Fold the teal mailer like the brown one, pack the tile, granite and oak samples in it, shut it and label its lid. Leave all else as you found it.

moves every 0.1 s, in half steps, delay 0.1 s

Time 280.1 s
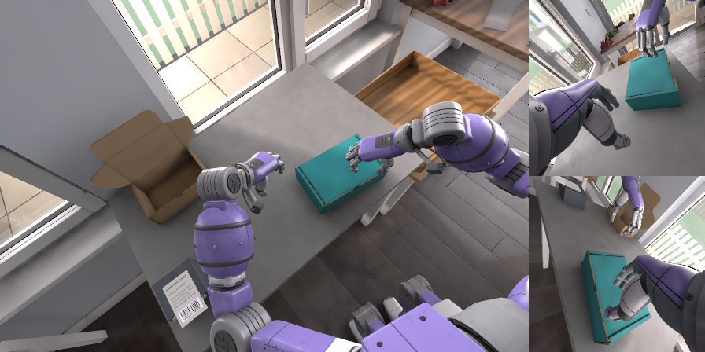C563 R547667335502600502401502516039t515522624i521574625m504576625r487577621e630660323 L477663322506599509451510414054t515488625i521420625m504419625r487418622e466644227

R528488535499468492500t500495501i500502500m501500500 L456492417514470500500t500498500i500504500m500505500r500505500
R526490531499472492500m500501500 L465494426512474501500t500498500m500503500r500503500e498452381
R524492531501474494500m500501500 L469496429510474501500t500497500i500503500m500501500r500503500e512464394
R524490529501476494500 L474498433510476501500t500501500i500501500m500501500r500501500e534510413
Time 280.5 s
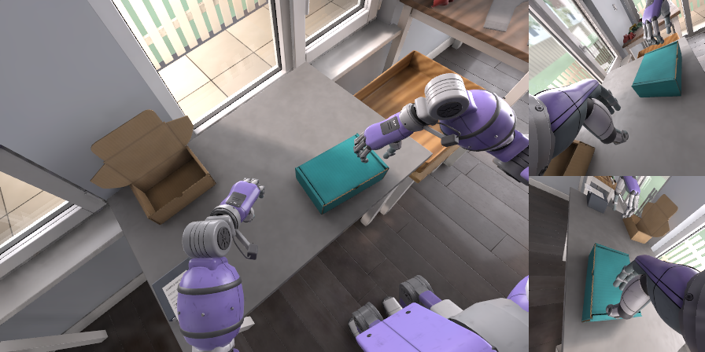C563 R553665342507600503400507495041t515519624i521575625m504576625r487577621e632656327 L469661307503598519468519407043t515483625i521425625m504425625r487424622e466638206

R524490529499474494500 L471498429510476499500t500497500i500502500m500501500r500501500e552544425
R526490533499472492500 L466500417512472501500t500499500i500499500e570560425
R529488537501468492500 L463498408514468500500i500499500e586564427
R531486539501464492500e505456526 L460498400514466500500e599564432
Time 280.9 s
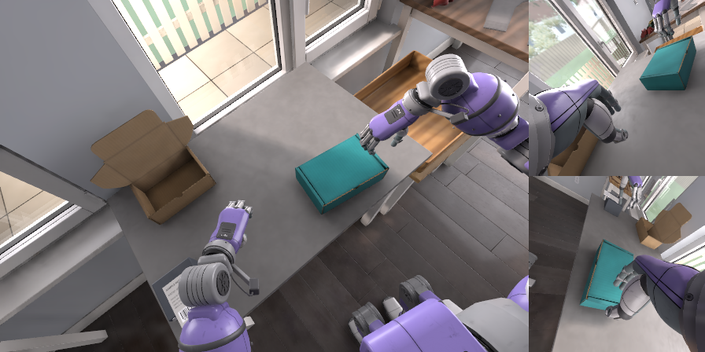C563 R558663349511599505404512474044t515517625i521576625m504576625r487577621e632649332 L462660291497596529488529405039t515480625i521427625m504426625r487426622e480647185

R533486538501464490500e509448529 L460498398514464500500e597548436
R526490531499474492500e507458523 L460498398514464500500e596536442
R512496517500486496500e503478512 L460498398514464500500
R502498504 L460498398514464500500
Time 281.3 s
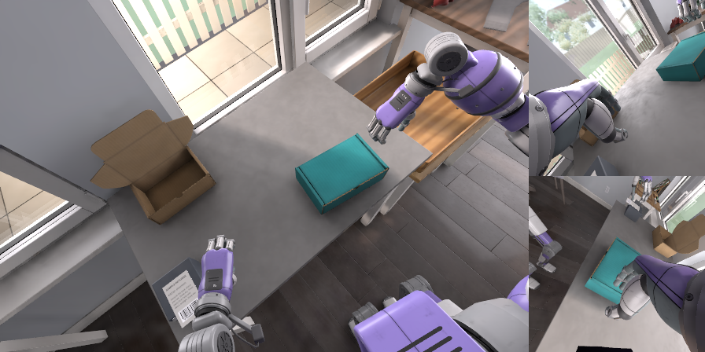C563 R564660356515599507412516455044t515517625i521576625m504576625r487577621e633642336 L455659273490592537508538408039t515480625i521426625m504426625r487426622e495654176

L462498400514464500500
L462498400516464500500
L462498402516466502500
R500502500 L462498404516466502500
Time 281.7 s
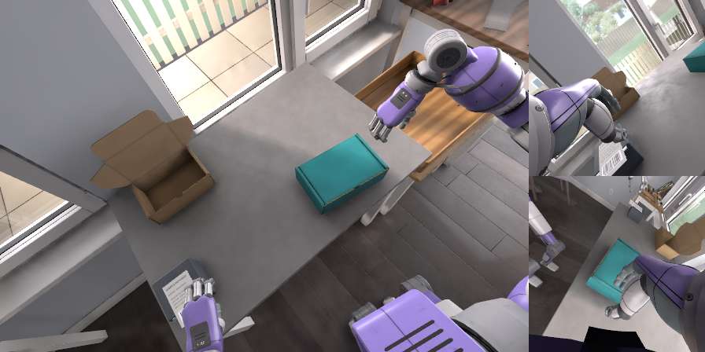C563 R564660356515599508413517453044t515517625i521576625m504576625r487577621e634641336 L446657250477587544533550420039t515480625i521426625m504426625r487426622e518661170

L462496404516464500500
L471498421512472501500
L485500461504486502500
L495502491500496500500
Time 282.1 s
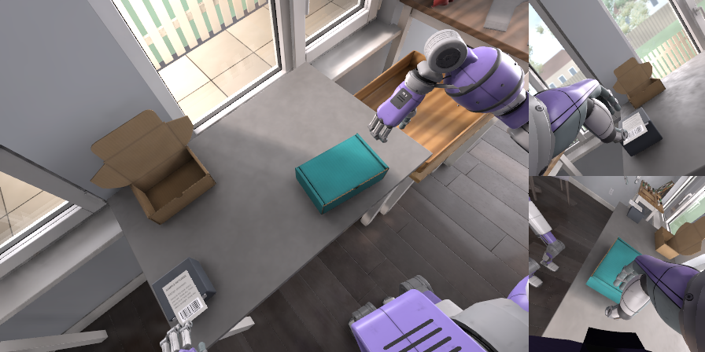C563 R564660356515599508413517453044t515517625i521576625m504576625r487577621e634641336 L439656232466582547548558434039t515480625i521426625m504426625r487426622e527663170

hold
hold
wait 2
R498500498
hold
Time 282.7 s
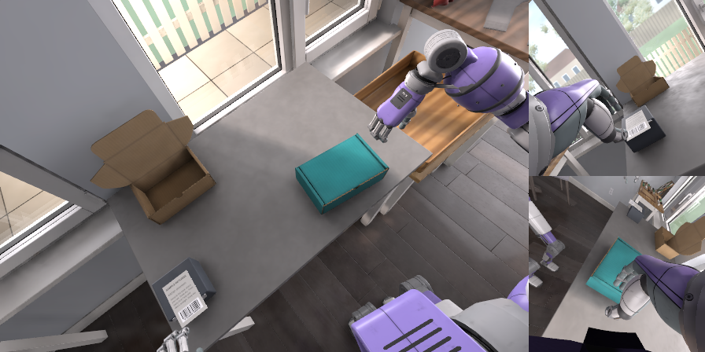C563 R564660356515599508413517453044t515517625i521576625m504576625r487577621e634641336 L438656232466582546548557434039t515480625i521426625m504426625r487426622e527663170

hold
hold
L498518502511498507500
L495538507520496514500
